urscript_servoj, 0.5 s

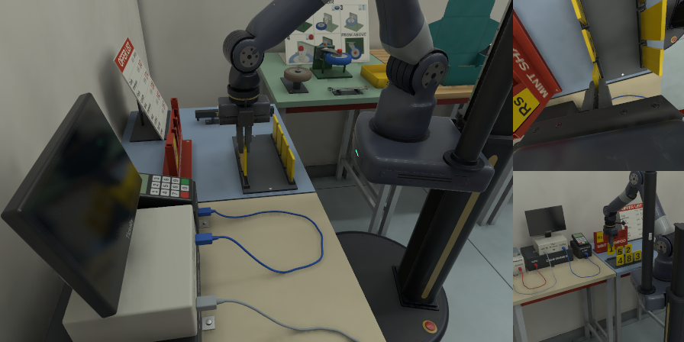R joints -28 39 87 0 54 -79, 466 216 109, 0 0 -100, -96 -28 0, 5. Torso joints 556. Base. Camera 350 898 533, 10 -81 -58, -99 -13 1
servoj([-0.4876, 0.6757, 1.5220, 0.0011, 0.9430, -1.3702])
rq_move(244)
set_torso([0.556])
set_base([0.000, 0.000, 0.0000])

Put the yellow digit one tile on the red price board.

servoj([-0.3963, 0.7136, 1.1819, 0.0009, 1.2468, -1.4610])
rq_move(255)
